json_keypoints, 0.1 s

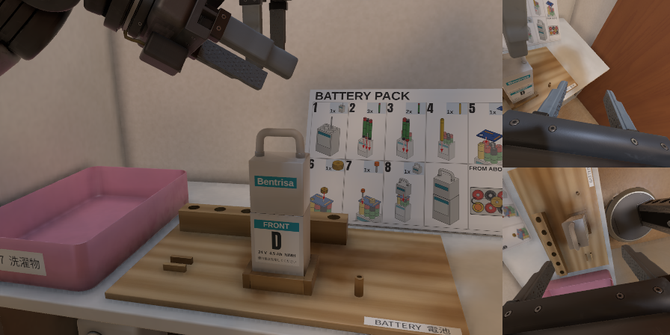R 419 -243 1156, 0 0 -100, -98 22 0, 110. L 251 -249 1149, 28 -82 -50, -87 -44 22, 60. Camera -197 -267 1178, 96 8 -27, 7 -100 -4
{"right": {"points": [418.5, -243.0, 1276.1, 482.2, -256.9, 1156.3, 355.6, -228.6, 1156.0]}, "left": {"points": [217.6, -150.8, 1209.7, 216.6, -266.2, 1158.0, 286.3, -231.2, 1140.3]}}

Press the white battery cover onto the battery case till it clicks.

{"done": true}
